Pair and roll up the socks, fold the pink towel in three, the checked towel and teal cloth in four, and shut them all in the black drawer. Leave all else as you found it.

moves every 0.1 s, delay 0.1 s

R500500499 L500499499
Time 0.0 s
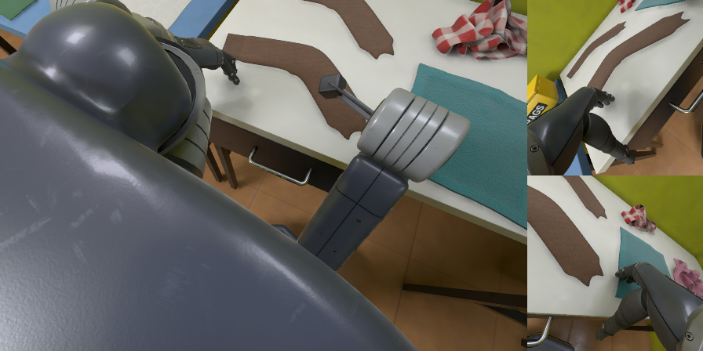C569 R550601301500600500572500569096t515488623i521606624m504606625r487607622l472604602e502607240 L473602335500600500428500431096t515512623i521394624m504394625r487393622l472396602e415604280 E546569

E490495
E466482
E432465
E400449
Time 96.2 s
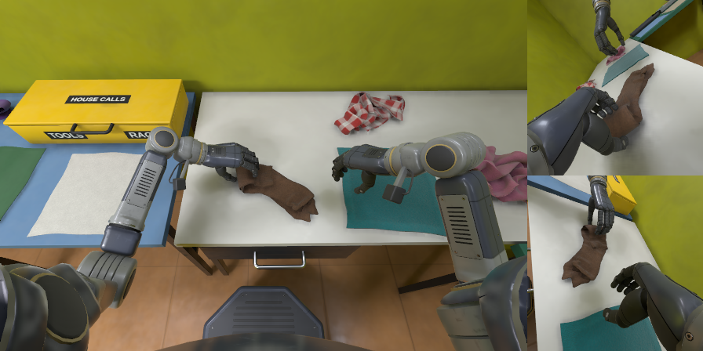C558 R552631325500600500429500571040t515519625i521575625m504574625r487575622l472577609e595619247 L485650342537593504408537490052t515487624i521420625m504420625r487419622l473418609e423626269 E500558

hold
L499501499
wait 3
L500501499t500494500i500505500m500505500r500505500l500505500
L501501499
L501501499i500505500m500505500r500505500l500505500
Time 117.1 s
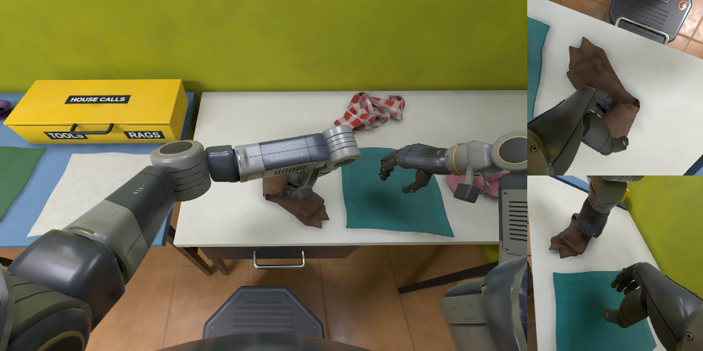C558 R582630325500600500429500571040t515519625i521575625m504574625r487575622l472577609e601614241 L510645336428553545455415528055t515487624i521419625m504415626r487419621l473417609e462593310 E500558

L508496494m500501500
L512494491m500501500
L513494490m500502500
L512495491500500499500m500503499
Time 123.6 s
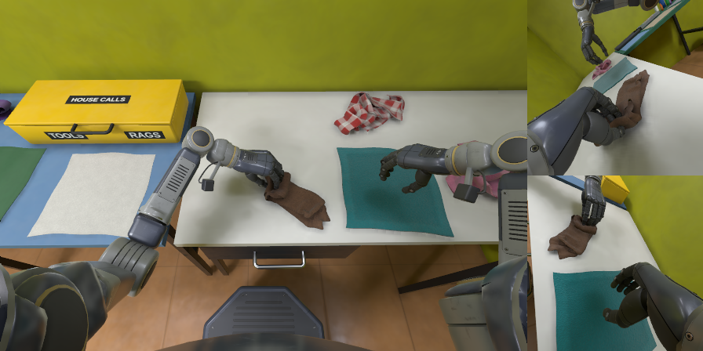C558 R582631325500600500429500571040t515519625i521575625m504574625r487575622l472577609e601614241 L505652336538592497408538508013t515467625i521440627m503439626r487442622l472444610e432626275 E500558

Lt500492499r500506500l501506500
Lt500497499i499506498l500502500
Lt500490496i499512497m501504498l500498499
Lt501482493i499516495m501507497r501503499
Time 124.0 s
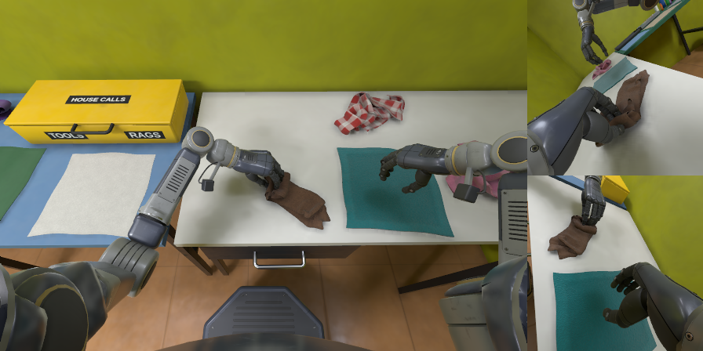C558 R582631325500600500429500571040t515519625i521575625m504574625r487575622l472577609e601614241 L505652336538592497408538508010t515465625i521440626m504439626r487446623l472448609e432626275 E500558

Lt502477491i499517494m501508497l500498500
hold
Lm500506498
L500504499
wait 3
R500500500 L500501499500500504500
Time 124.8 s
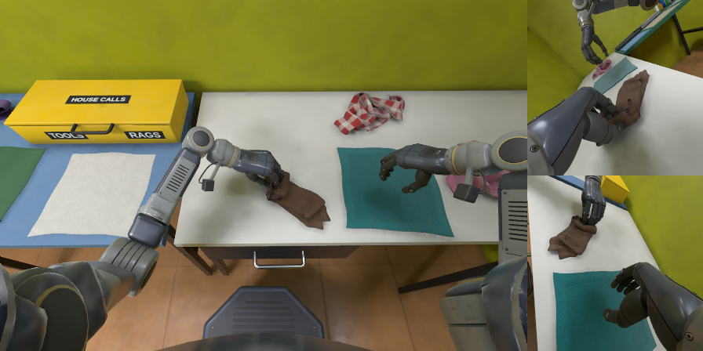C558 R582631325500600500429500571040t515519625i521575625m504574625r487575622l472577609e601614242 L505652337538592497408538508005t515461623i521442626m504441625r488446622l472446609e432626275 E500558

R502500500 L501498499501501507500
R504499499 L503494499501502511500
R506499499 L504490498501502514500
R506499499 L504489498502502515500
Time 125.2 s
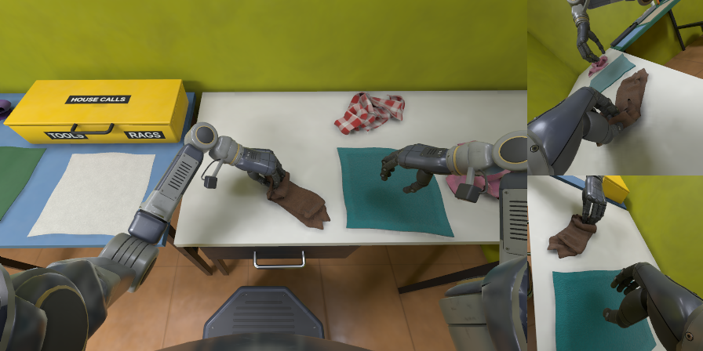C558 R583631325500600500429500571040t515519625i521575625m504574625r487575622l472577609e602614241 L505650336527596497404527510004t515461624i521442626m504442625r488447622l472446609e432624279 E500558

R506499499 L505489498502503515500
R506499499 L506489497503504514500
R505499499 L506490497503505513500l500501500
R505499499 L507492497503506513500m500505498r500501500e504483524
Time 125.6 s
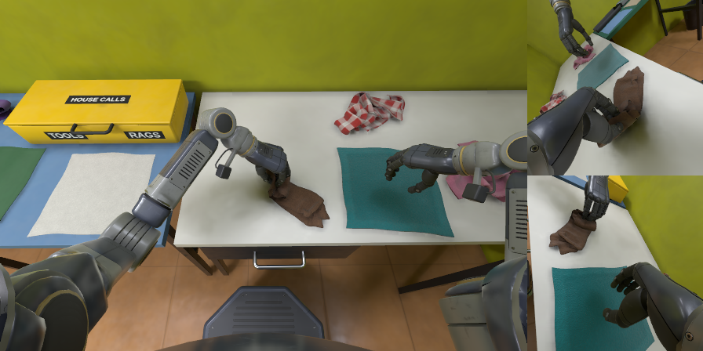C558 R586631325500600500429500571040t515519625i521575625m504574625r487575622l472577609e602613241 L507646336505600500401505516004t515461624i521442626m504442625r488448622l472446609e433618288 E500558

R505499499 L508492496504507513500
R504500499 L508493496504507513500
R504500499 L510493495503507512500
R504499499 L510494495503507512500
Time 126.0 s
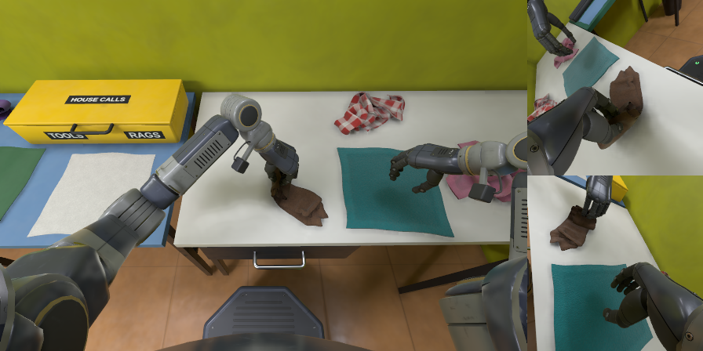C558 R589631325500600500429500571040t515519625i521575625m504574625r487575622l472577609e603613241 L510643335485599506405484525004t515461624i521443626m504442625r488448622l472447609e437611298 E500558

R504499499 L510495495504507513500
R505499499e504496499 L511496494504507513500
R505499499 L511497494504507512500
R505499499 L511499494504507512500
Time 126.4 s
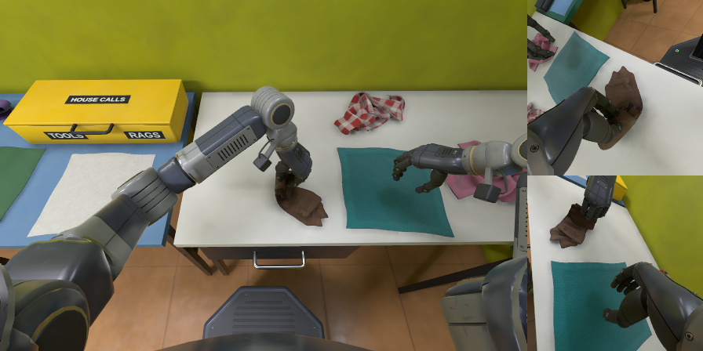C558 R591631325500600500429500571040t515519625i521575625m504574625r487575622l472577609e604612240 L514641333467594514413465534004t516461624i521443626m504442625r488448622l472447609e445604305 E500558

R504499499 L510501493505507512500
R504499499 L511502492506508511500
R505499499 L512502491507508511500
R505499499 L512504491507508511500
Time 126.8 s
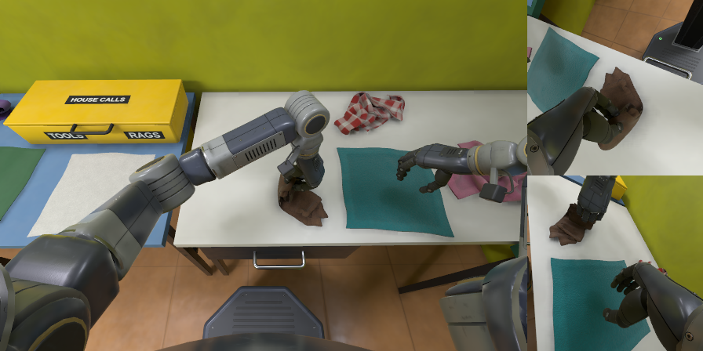C558 R593631325500600500429500571040t515519625i521575625m504574625r487575622l472577609e604611240 L519641330454585526425447540004t516461624i521443626m504443625r488448622l472447609e455599307 E500558

R505500499 L512505491507507511500r500501500
R505500499 L512506490506507511500
R504499499 L511506490506508510500
R504499499 L510507491507507510500
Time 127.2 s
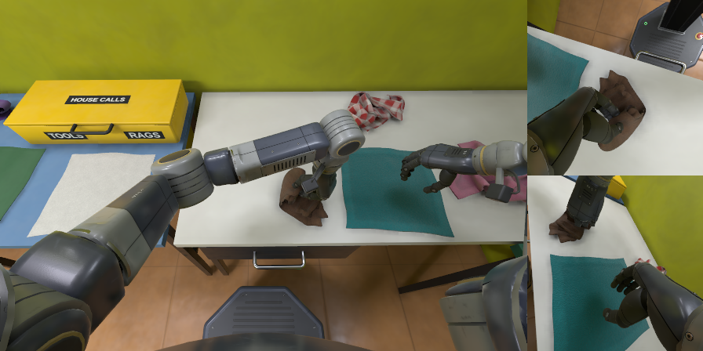C558 R596631325500600500429500571040t515519625i521575625m504574625r487575622l472577609e605611240 L523643328445574538438433541003t516461624i521443626m504443625r488449622l472447609e463596308 E500558

R503499499 L508508492507505509500
R502499499 L507509493506504507500
R502499499 L505510494504503506500
L503508495503501504500
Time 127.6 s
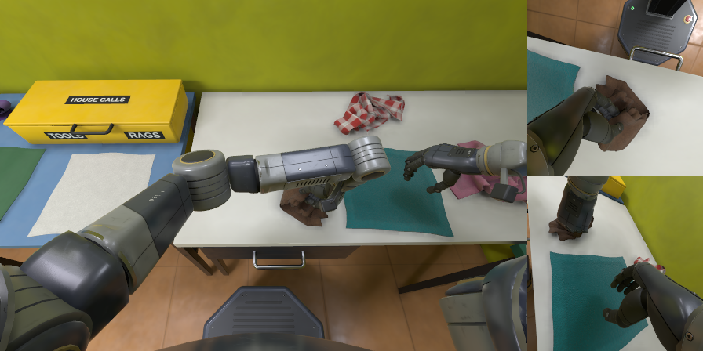C558 R597631325500600500429500571040t515519625i521575625m504574625r487575622l472577609e605610241 L528647325439561550453421538003t516461624i521443626m504443625r488449622l472447609e474594305 E500558

R500499499 L501505497502501502500
L500502498501501501500
hold
hold
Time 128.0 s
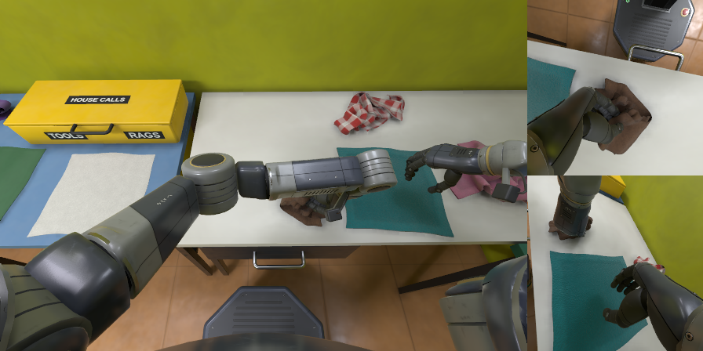C558 R598631325500600500429500571040t515519625i521575625m504574625r487575622l472577609e605610241 L528649324437557552456418537003t516461624i521443626m504443625r488449622l472447609e475594304 E500558

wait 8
L498498500t501482492i499514495r500499500l500499500
L498497500t500493497i500504498m500497500r499492501l499492501
L498497500t499512501i500488500m500485501r499479501l498482502
L499497499t499524501i500481500m500479501r500478500l499478501
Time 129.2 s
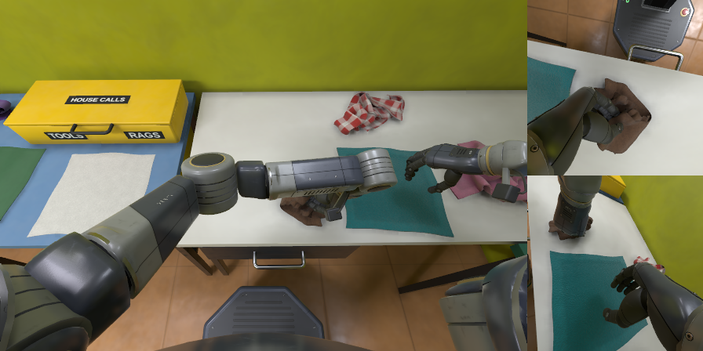C558 R598631325500600500429500571040t515519625i521575625m504574625r487575622l472577609e605610241 L528648324437558552456418537005t516462623i521442626m504440625r487444623l471442610e475594304 E500558

L499496499t500526501i500477500m500481500r501479499l501479499
L498496499t500516500i500487499m500488499r501490499
L498497500t500506500m501491500r500494499
L498497500t500501500m501493500l501498499
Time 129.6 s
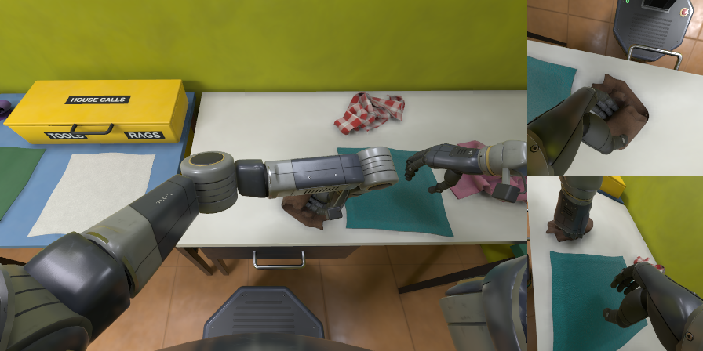C558 R598631325500600500429500571040t515519625i521575625m504574625r487575622l472577609e605610241 L528647324437558553456418537050t515486624i521420625m504422625r488421622l472419610e475594304 E500558

L498497500
L498497499
L499497499
L499497500m500500501
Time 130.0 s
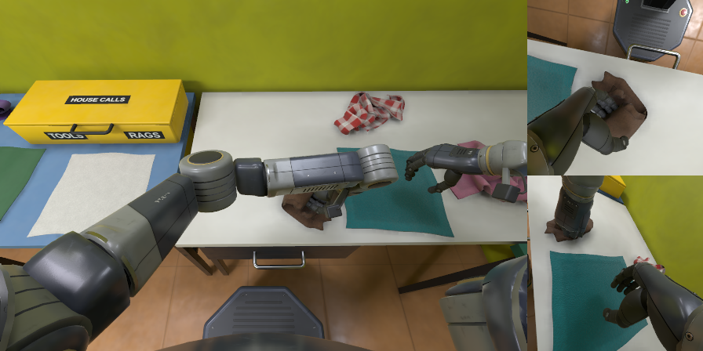C558 R598631325500600500429500571040t515519625i521575625m504574625r487575622l472577609e605610241 L528646325437558552456418537054t515487624i521420625m505416625r487419622l472417609e474594305 E500558

L498496500
L498496500m499502500
Lm499503500
hold
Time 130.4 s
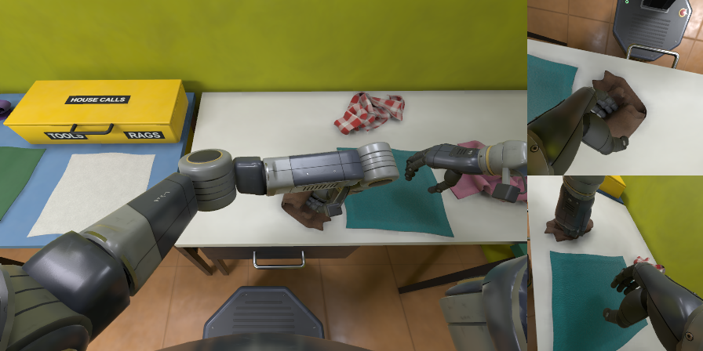C558 R598631325500600500429500571040t515519625i521575625m504574625r487575622l472577609e605610241 L527644325437558552456418537054t515487624i521420625m504417625r487419622l472417609e474593305 E500558

Lm500502500
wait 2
L501498497
L504496495
L508494491
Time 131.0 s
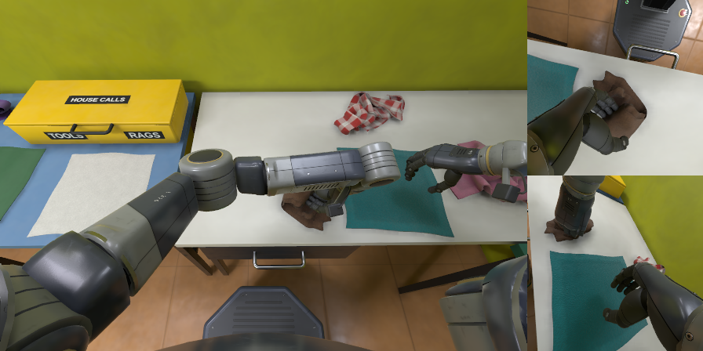C558 R598631325500600500429500571040t515519625i521575625m504574625r487575622l472577609e605610241 L528644324437558552456418537052t515487624i521420625m504419625r487419622l472417609e475593305 E500558

L512493489
L512493489500500499500
L509493490498500497500
L504491495494499493500e494497505
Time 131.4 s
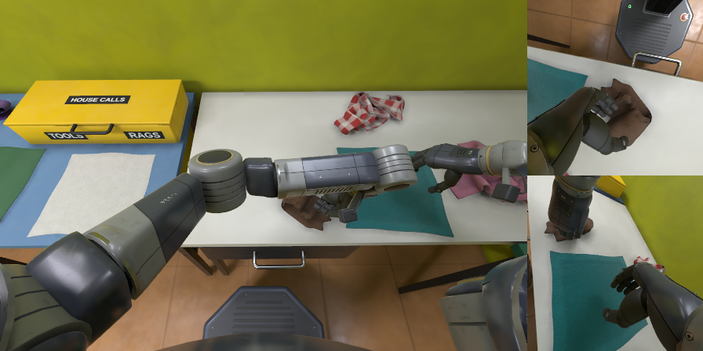C558 R598631325500600500429500571040t515519625i521575625m504574625r487575622l472577609e605610241 L533641320438559552454419538052t515487624i521420625m504419625r487419622l472417609e479592304 E500558

L499488499491498488500
L497487501489498486500
L497488501489499486500
L497491501489499486500
